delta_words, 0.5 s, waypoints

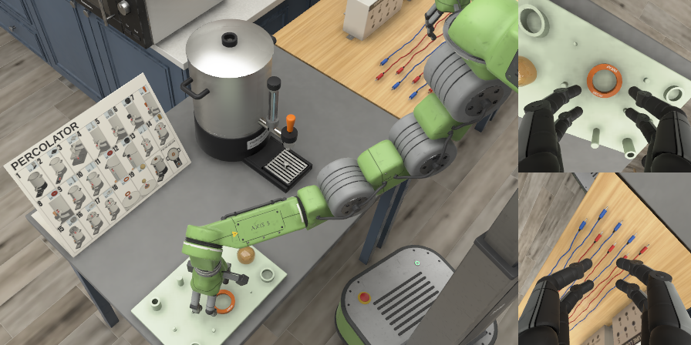R 559 1045 1294, 0 100 0, -100 0 3, 34, tips 19 -25 147, 18 25 146, -18 25 146, -18 -25 146. L -101 1203 522, 0 100 0, -30 0 -95, 68, tips 18 42 146, 18 -42 147, -18 -42 146, -18 41 146. Base. Camera 1256, 1 81 59, 100 -1 0

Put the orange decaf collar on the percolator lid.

R right 0 tipaway 0 open 1t500500500i500500500m500500500r500501500 L right 2 down 24 ccw 1 open 1t500500500i500500500m500500500r500500500 B500500500
